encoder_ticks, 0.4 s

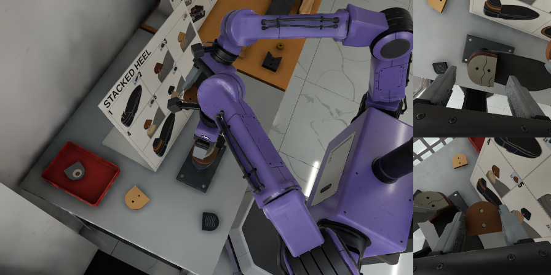R joints 158 -5 22 80 41 -65 142, 554 27 227, 21 50 -84, 93 -38 0, 55. L joints 158 21 42 92 118 99 17, 472 127 222, 4 0 -100, 14 -99 0, 80. Torso joints 575. Base. Camera 394 469 940, 9 -43 -90, -88 -45 13
3844,1990,2303,2962,2515,1309,3662,55,3842,2282,2521,3098,3393,3178,2243,80,575,0,0,2048

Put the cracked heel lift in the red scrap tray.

3842,1989,2303,2960,2515,1309,3662,45,3823,2289,2519,3121,3391,3139,2270,80,575,0,0,2048
